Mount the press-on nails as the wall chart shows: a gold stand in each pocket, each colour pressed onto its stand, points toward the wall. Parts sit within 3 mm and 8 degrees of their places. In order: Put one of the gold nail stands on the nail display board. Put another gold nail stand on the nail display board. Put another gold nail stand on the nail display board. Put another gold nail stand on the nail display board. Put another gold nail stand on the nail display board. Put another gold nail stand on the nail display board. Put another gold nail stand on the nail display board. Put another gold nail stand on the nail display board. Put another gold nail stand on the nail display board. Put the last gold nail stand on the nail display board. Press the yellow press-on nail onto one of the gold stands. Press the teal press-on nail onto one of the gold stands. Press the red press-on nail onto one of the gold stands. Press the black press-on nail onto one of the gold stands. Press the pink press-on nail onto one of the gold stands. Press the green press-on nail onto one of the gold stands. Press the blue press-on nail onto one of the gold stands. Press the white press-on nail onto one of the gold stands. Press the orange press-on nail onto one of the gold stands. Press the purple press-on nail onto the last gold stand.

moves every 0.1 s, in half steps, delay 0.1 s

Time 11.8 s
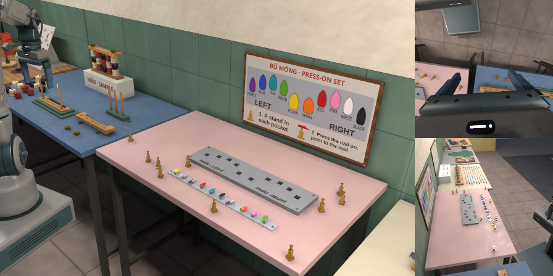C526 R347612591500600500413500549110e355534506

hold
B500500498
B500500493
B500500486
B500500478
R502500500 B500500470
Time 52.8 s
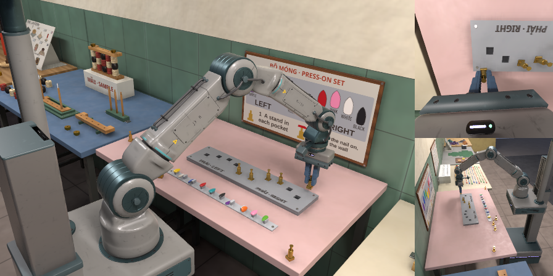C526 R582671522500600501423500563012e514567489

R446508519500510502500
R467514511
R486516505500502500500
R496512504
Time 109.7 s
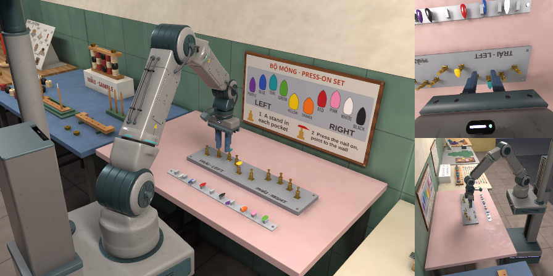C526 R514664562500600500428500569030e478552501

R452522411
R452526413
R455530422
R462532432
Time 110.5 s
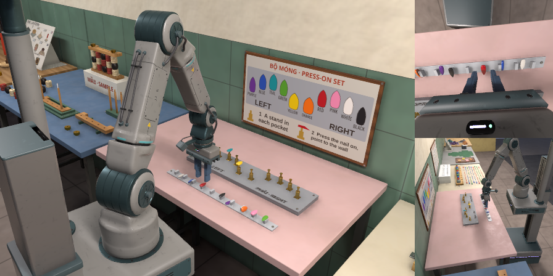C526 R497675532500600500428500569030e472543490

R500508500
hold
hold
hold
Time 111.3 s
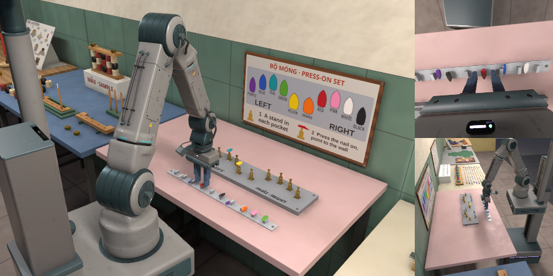C526 R496679532500600500428500569030e473545492

R500508498
hold
hold
hold
R500500500500500500470
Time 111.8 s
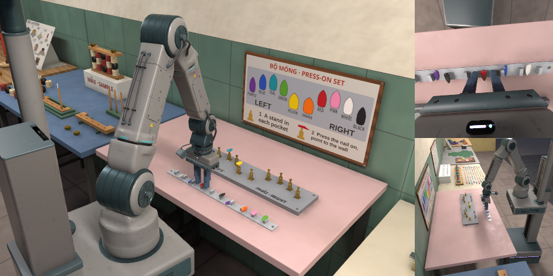C526 R496681531500600500427500569030e474546494

hold
hold
hold
R506488501
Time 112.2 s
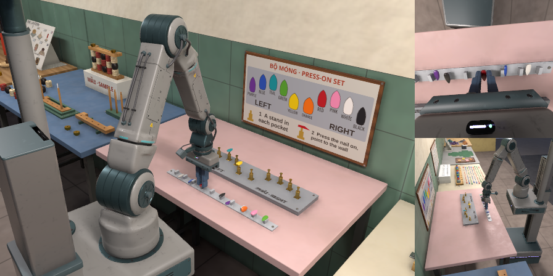C526 R496681531500600500427500569012e474546494

R514470503
R535456507
R567454512
R591462514
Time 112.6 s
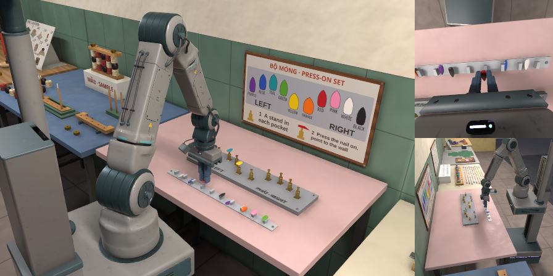C526 R500675532500600500427500569012e473544490

R601472517
R603480519500502500500
R605484520
R605486518
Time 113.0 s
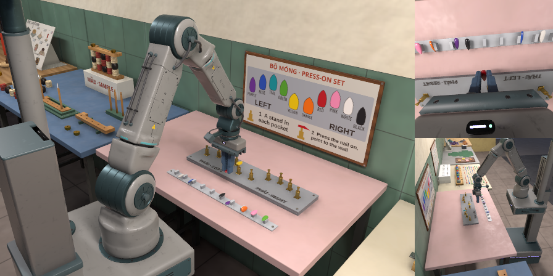C526 R521668536500600500428500569012e481547490

R605488518
R601492517
R593498516
R571506512
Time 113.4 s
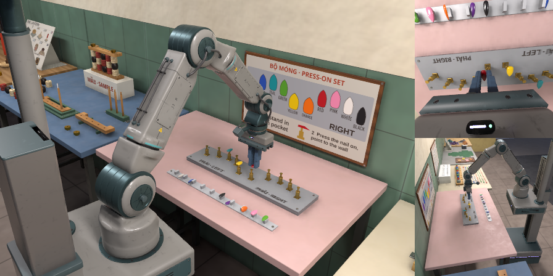C526 R543666540499600500428500569012e492553493

R543514508
R520516504
R506512503
R502508500
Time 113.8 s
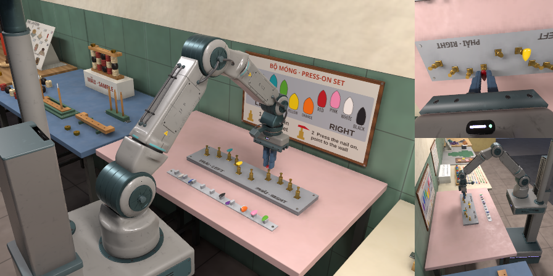C526 R554668541500600500428500569012e499559495

hold
hold
hold
R498504500
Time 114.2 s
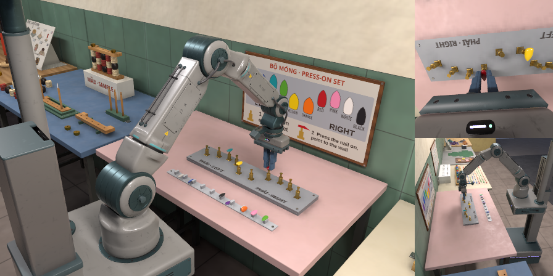C526 R554669542500600500428500569012e499559496

R500508500
R500516500
R500520500
R498516500
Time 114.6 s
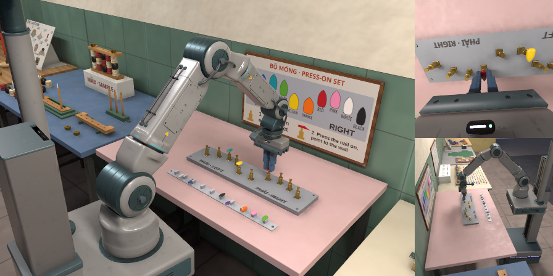C526 R554671542500600500428500569012e500560496

R498516500
hold
hold
R498504498
R498494498
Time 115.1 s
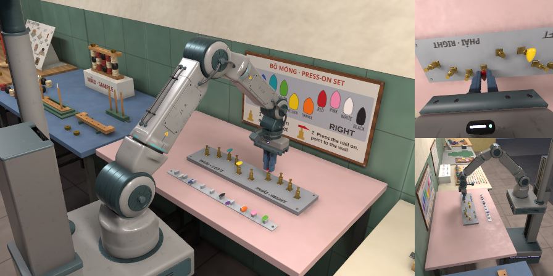C526 R554671542500600500428500569012e500560496

R500492500
R500492500
hold
hold
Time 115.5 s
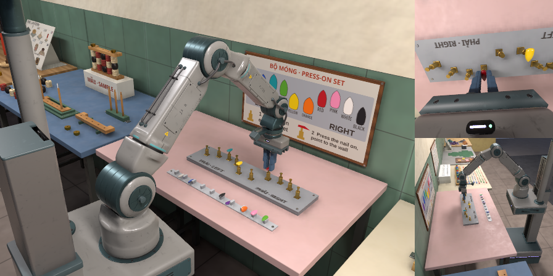C526 R554670542500600500428500569012e500560496

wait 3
R500504500
R500510500
hold
hold
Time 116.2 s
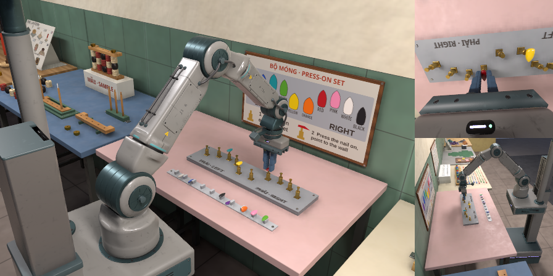C526 R554671542500600500428500569012e500560496

hold
R500502500500500500518
hold
hold
hold
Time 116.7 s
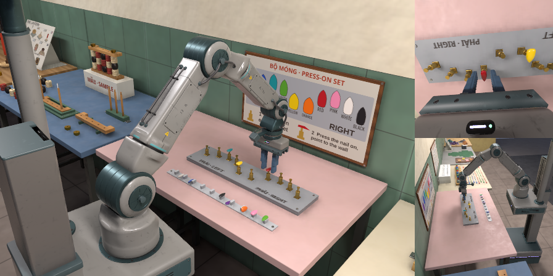C526 R554671542500600500428500569030e500560496

R500496500
R496480498
R489464493
R466460477
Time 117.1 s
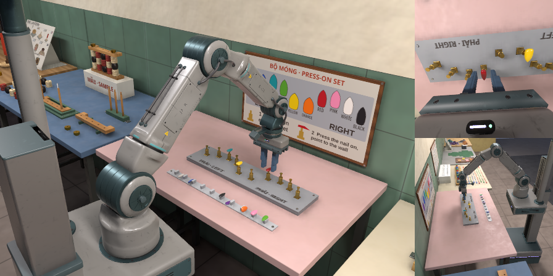C526 R553669541500600500428500569030e499559496

R443470463
R426486455
R418504450
R418516448
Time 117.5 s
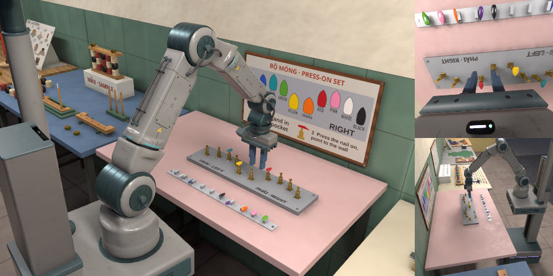C526 R540664533500600500428500569030e491550489

R418522448
R418526450
R422530453
R432530458
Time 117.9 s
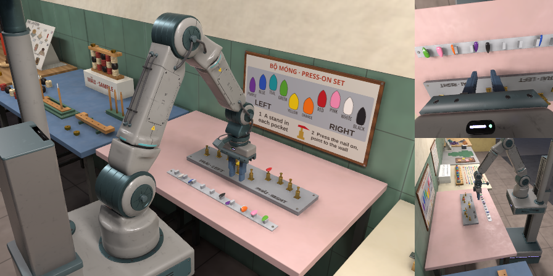C526 R525668524500600500428500569030e483544483

R445530467
R466528479
R483522488
R494516495
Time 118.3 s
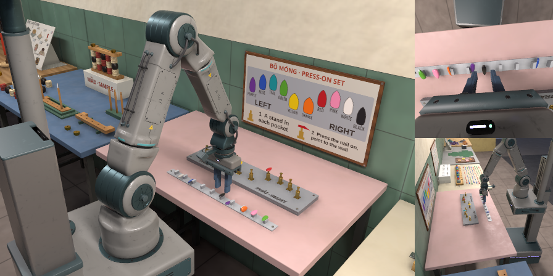C526 R513675516500600500428500569030e480542482

R498510500
R500506502
R500502500
hold
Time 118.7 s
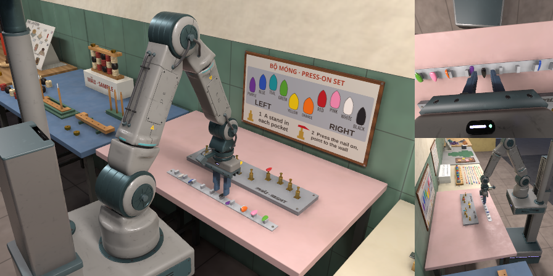C526 R512677516500600500428500569030e481543484

hold
R500508500
R502514502
R502516502500498500500
R500512500
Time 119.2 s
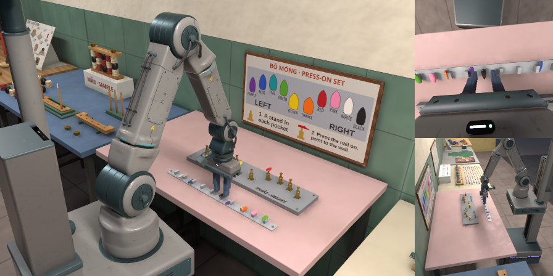C526 R512679516500600500428500569030e482544485

R500508498
hold
hold
hold
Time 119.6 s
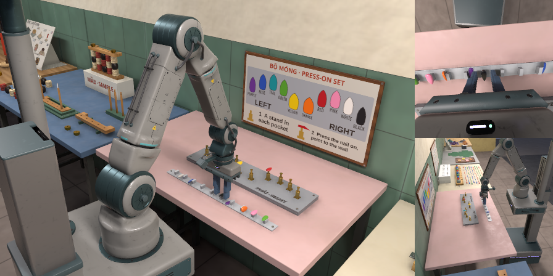C526 R512681516500600500427500569030e483545486

R500500500500500500470
hold
hold
hold
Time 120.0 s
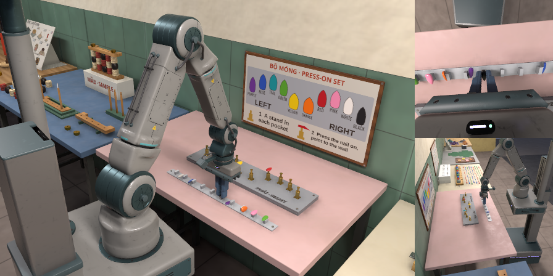C526 R512681516500600500427500569011e483545486

R504488500
R514468499
R540454498
R572454499
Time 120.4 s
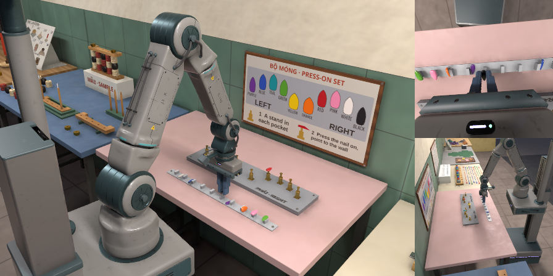C526 R515676516500600500427500569011e482544484

R597464499
R607474498
R609480498
R611484498
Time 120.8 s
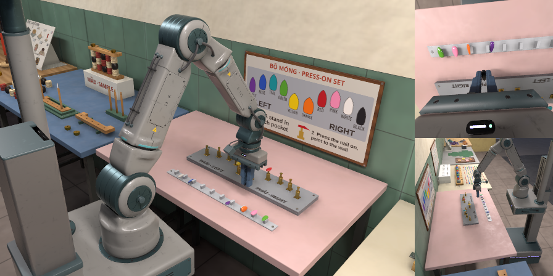C526 R535669516500600500427500569011e487545480

R611486498500502498500e549530511
R611488498e551534513
R605492497e553536509
R599498497e556540507
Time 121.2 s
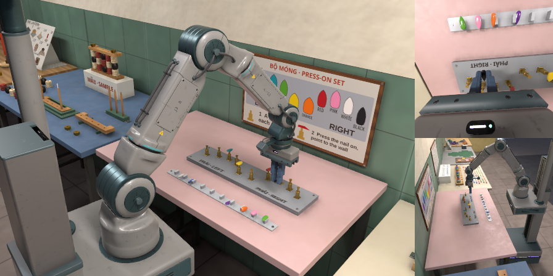C526 R559666515500600500428500569011e498551482

R579506497e546536506
R550514501e533528507
R524516500e520518506
R510512501e510510503
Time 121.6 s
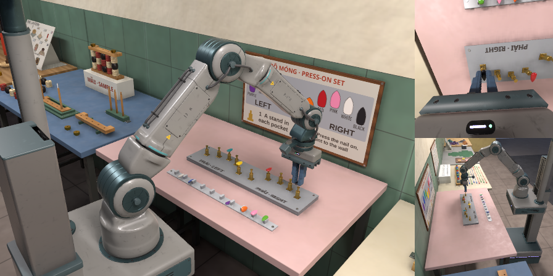C526 R573668515500600500428500569011e508558484

R502508498e504506502
hold
hold
hold
R498504500
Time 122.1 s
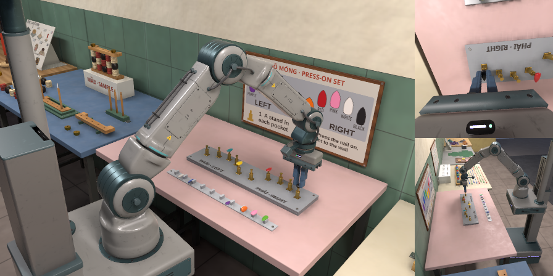C526 R574669515500600500428500569011e509560484

R498510500
R500516500
R500520500
R500516500
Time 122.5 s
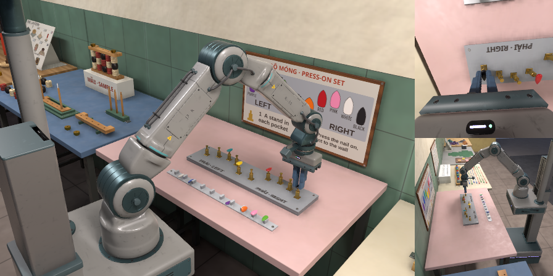C526 R574671515500600500428500569011e510560484

R500516500500498502500
hold
hold
hold
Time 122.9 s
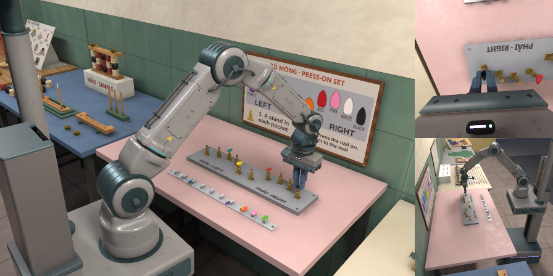C526 R574671515500600500427500569011e510561484

R498504498
R498494498
R500492500
R500492500
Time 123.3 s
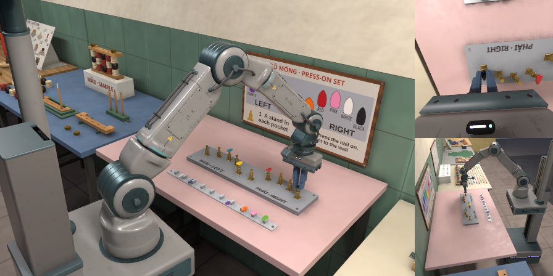C526 R574670515500600500427500569011e510561484

hold
hold
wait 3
R500504500
R500510500
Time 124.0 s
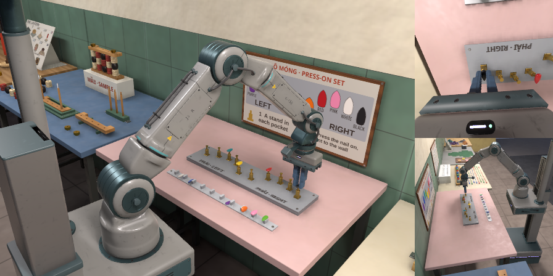C526 R574670515500600500427500569011e509560484

hold
hold
hold
R500502498500500500519
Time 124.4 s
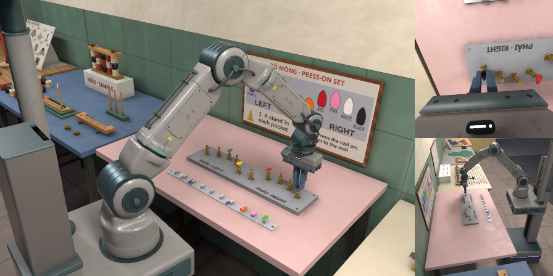C526 R574671515500600500427500569011e510561484

hold
hold
hold
R496490500
